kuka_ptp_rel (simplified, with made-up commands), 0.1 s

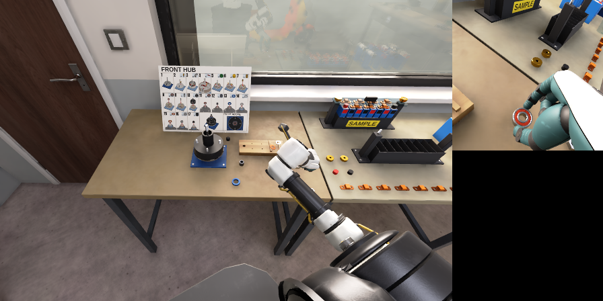R joints -3 36 103 -7 -93 111, 381 -524 47, 30 -9 -95, -19 -98 4, 16, tips 15 25 124, 15 68 126, 6 44 65, -10 41 59, -21 41 53. Torso joints 400. Base. Head -27 46. Camera 67 -43 653, 61 -31 -73, -45 -89 0

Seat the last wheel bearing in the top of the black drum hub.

PTP_REL {A1 1.28, A2 -1.11, A3 1.82, A4 0.09, A5 0.68, A6 -5.15}
GRIP(1.3)
SET_middle({middle_x 0.0, middle_y 0.0, middle_z 1.2})
